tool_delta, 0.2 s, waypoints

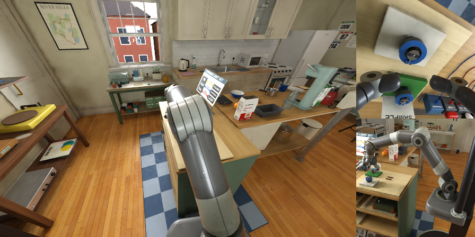R 5 537 718, 11 93 34, -62 -20 76, 39, tips 0 -32 158, 30 116 164, 0 30 160, -30 116 163. Base. Camera 683, 0 59 81, 100 0 0

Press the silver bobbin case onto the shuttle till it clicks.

R498494472479490504501t500500500i500508493m500501500r500508494 B500500500
